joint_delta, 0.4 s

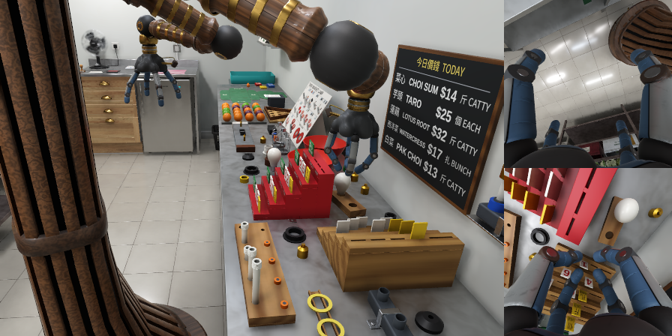R joints 57 66 -101 96 66 -82 85, 663 -302 190, -1 2 -100, 75 -66 -2, 36, tips 0 -28 179, 27 0 178, 0 28 179, -27 0 179. L joints -23 63 109 139 -58 -98 -28, 299 503 278, 0 0 -100, 0 -100 0, 195, tips 0 110 179, 110 0 179, 0 -110 179, -110 0 179. Torso joints 620. Base. Camera -86 -1006 602, 46 79 -39, 87 -50 2

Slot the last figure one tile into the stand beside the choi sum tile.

R566450490440450526645501t500499500i500500500m500500500r499500500 L500500499499499501501500 B500500500
